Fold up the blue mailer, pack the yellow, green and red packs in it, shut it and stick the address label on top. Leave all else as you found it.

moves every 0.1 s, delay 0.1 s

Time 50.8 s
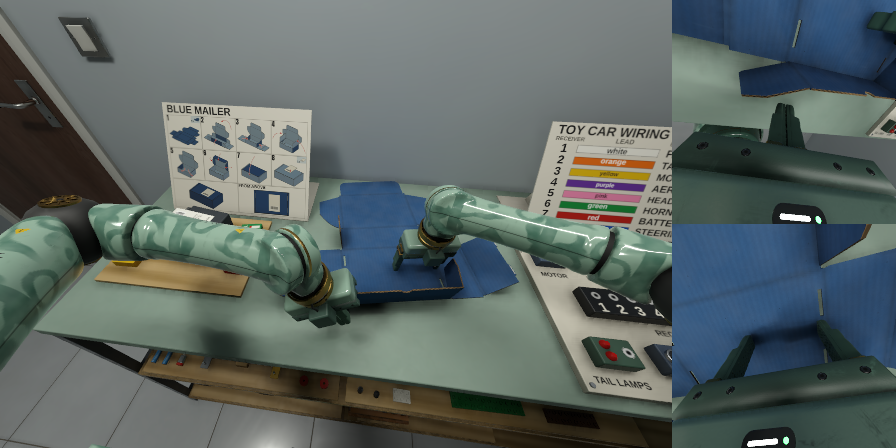C546 R552632337500599513600500507088e603563281 L506620300538593503592462507000e414564306 E508546

L488504511
R500510499 L478507523
L479508531
L488508535
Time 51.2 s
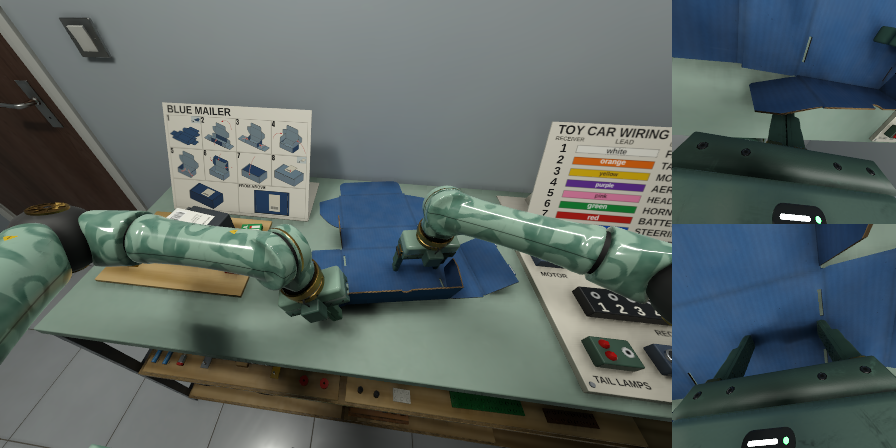C546 R552632338501599513600498507088e603563282 L501623305538593503592462507000e408565304 E508546

L500507536
L510506535
L521505530
L529503523
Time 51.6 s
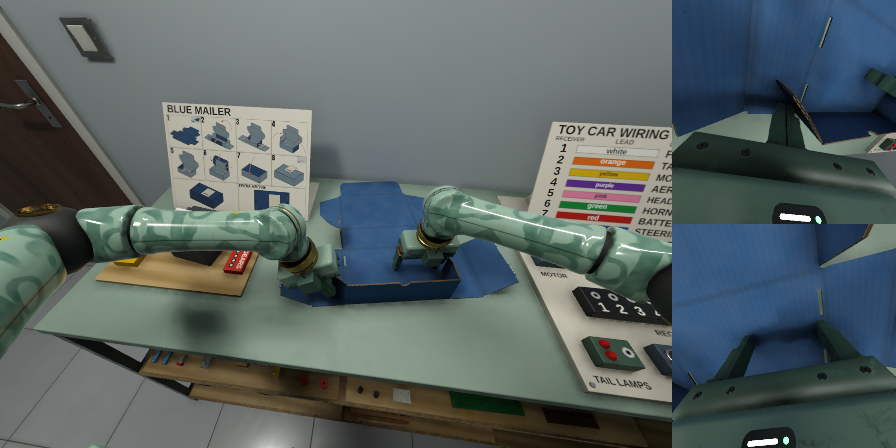C546 R552632338501599513600498507088e603563282 L501626322538593502592462507000e412565305 E508546

L532503512
L533503502
L530502493
L525501487
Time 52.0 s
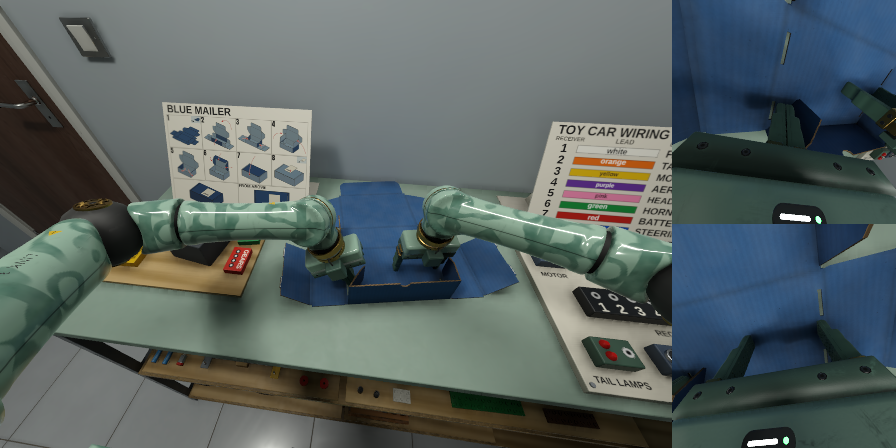C546 R552632338501599513600498507088e603563282 L514628326537593502592463507000e423566308 E508546

L518500485
L512500487
L507500491
L503500497
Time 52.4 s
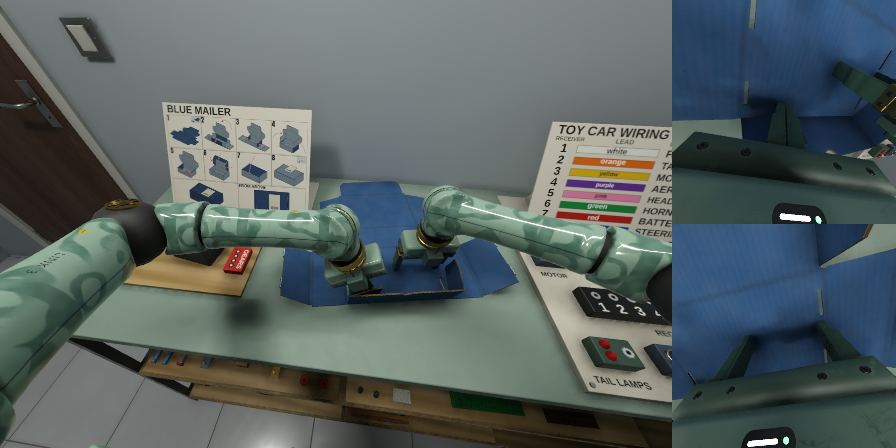C546 R552632338501599513600498507088e603563282 L522628319538593503592462507000e430568310 E508546

L502498509500500501500
L502494522500500502508
L500488535499500505500
L496480543499500508516
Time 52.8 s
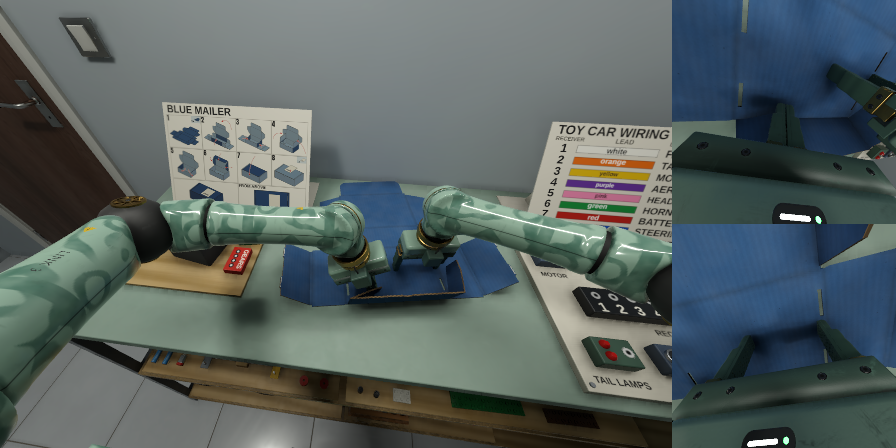C546 R552632338501599513600498507088e603563282 L523626323536593503593464507005e432566310 E508546

L489472541499500512500
L482467536499500514511
L478470537499500515500
L476477541500500514504
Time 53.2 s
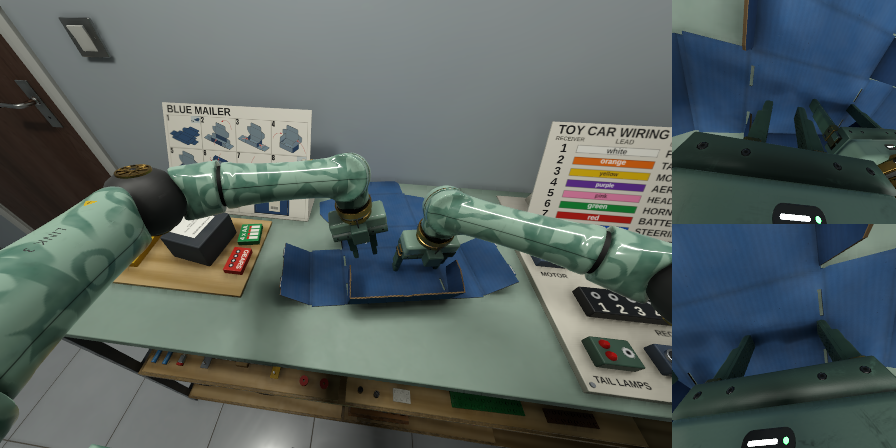C546 R552632338501599513600498507088e603563282 L518615340521598501598479507032e439554314 E508546

L477486544500500512500
L479497543500500510500
L486512530500500506500
L493524515500500503500
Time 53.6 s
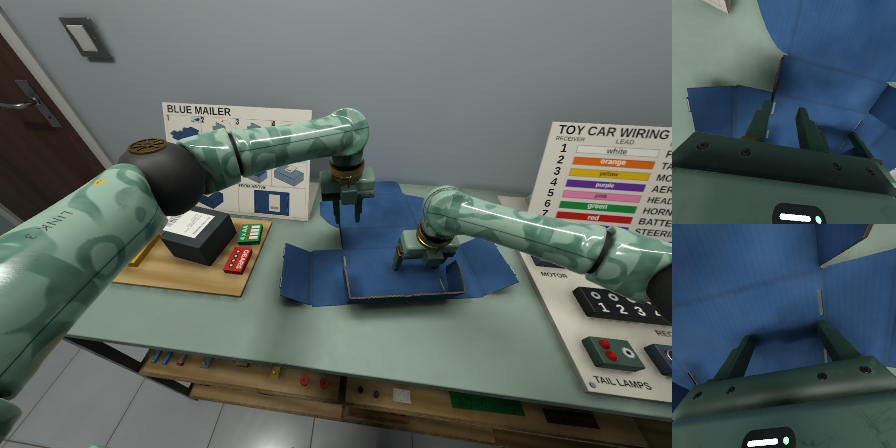C546 R552632338501599513600498507088e603563282 L507608360502600499600498507036e452549314 E508546

L497527506
L499525502
L500516501
hold
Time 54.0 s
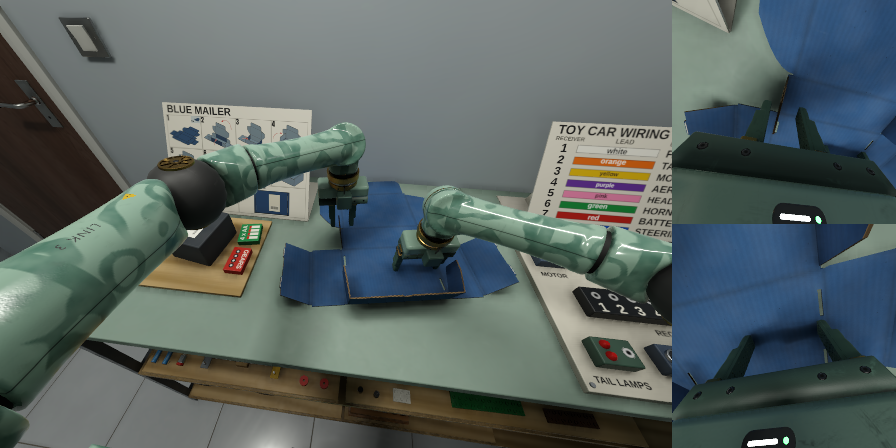C546 R552632338501599513600498507088e603563282 L506619362500600499600500507036e454554313 E508546

hold
hold
hold
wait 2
L501502501
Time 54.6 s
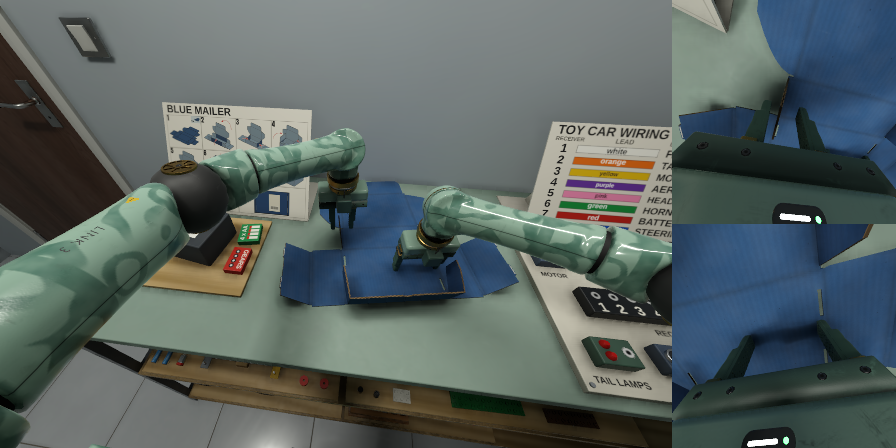C546 R552632338501599513600498507088e603563282 L506619362500600500600500507036e454554313 E508546

hold
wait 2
L500500501500500500496
R500511499
hold
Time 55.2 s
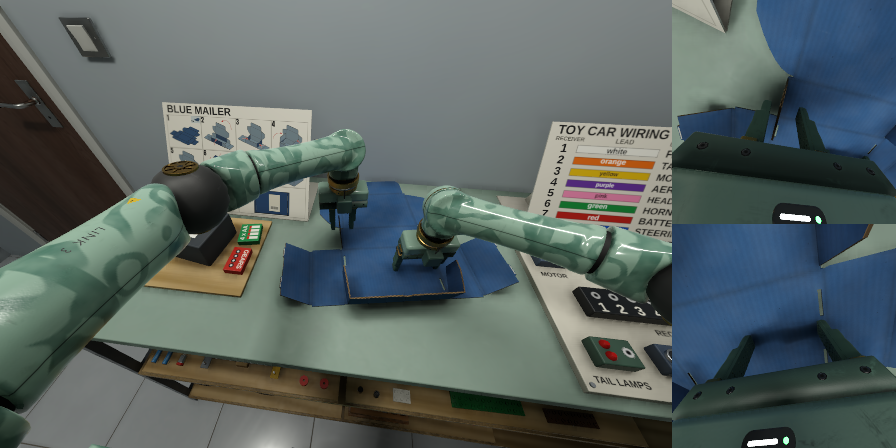C546 R552632338501599513600498507088e603563282 L506620362500600500600500507036e454554313 E508546

L500501501500500500496
hold
L500501501501500500496
L499498498504501501500
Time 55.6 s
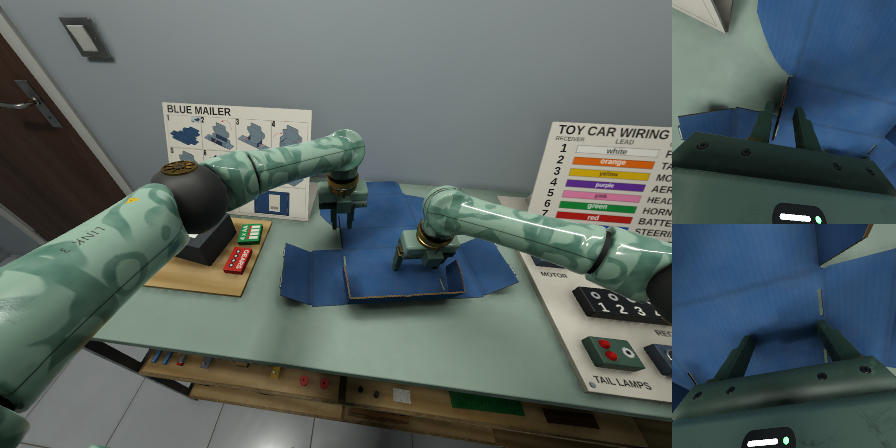C546 R552632338501599513600498507088e603563282 L506620362500600500600500507028e454554313 E508546

L497496494506501501496
L498495489505501500500
L501494485503500500496
L503495482503500500500
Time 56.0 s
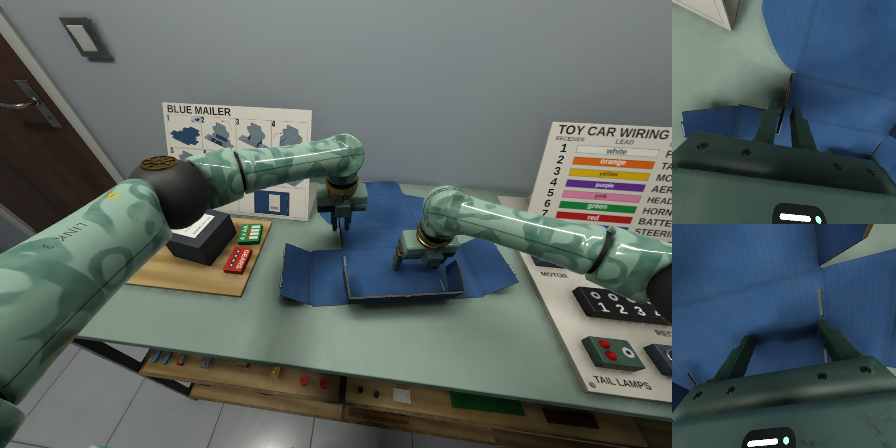C546 R552632338501599513600498507088e603563282 L505618359500600507600500506020e447553314 E508546

L502498479503500500496e487491502
L502501479503500500500e489493501
L503503480503500500497
L502506481502500501500
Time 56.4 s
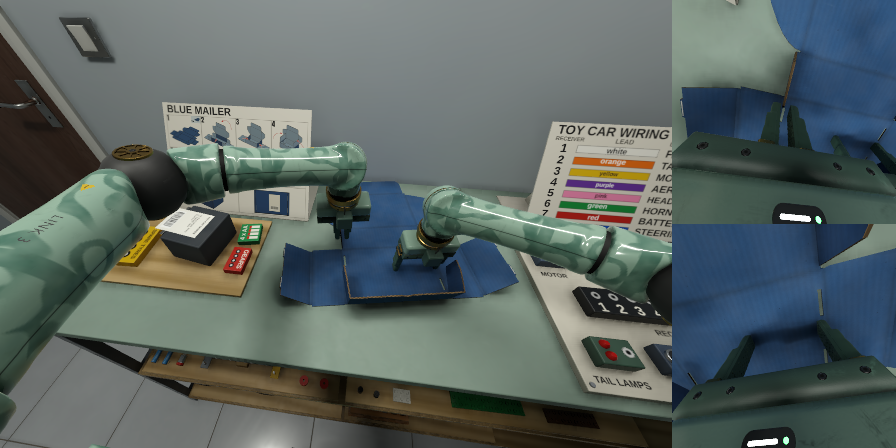C546 R552632338501599513600498507088e603563282 L506617350500599513600499506012e441550314 E508546

L502508482502500501497
L502510485503500500500
L502512487503500500500
L502512489
